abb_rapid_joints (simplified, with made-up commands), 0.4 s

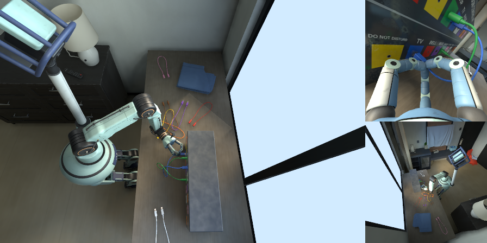R joints -16 57 113 76 -91 91, 471 -98 64, 50 -87 -2, -87 -49 -5, 1, tips 0 -8 130, 8 2 134, -8 2 134. Torso joints 217. Base. Camera 369 -411 1208, 13 43 -89, 98 -20 5
MoveAbsJ [-15.9,56.8,112.7,75.9,-91.1,91.3], v10, fine, tool0;
g_MoveTo 0.6;
Set_thumb [0.0,-7.9,130.0];
Set_index [8.3,1.8,134.3];
Set_middle [-8.3,1.7,134.4];
Set_torso [217.4];
Set_base [0.0,0.0,0.0];

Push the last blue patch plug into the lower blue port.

MoveAbsJ [-15.6,56.9,112.0,75.5,-90.8,90.8], v10, fine, tool0;
g_MoveTo 2.8;
Set_thumb [0.0,2.2,122.5];
Set_index [-14.7,-8.6,113.4];
Set_middle [14.7,-8.2,113.4];
Set_base [0.2,0.0,0.0];
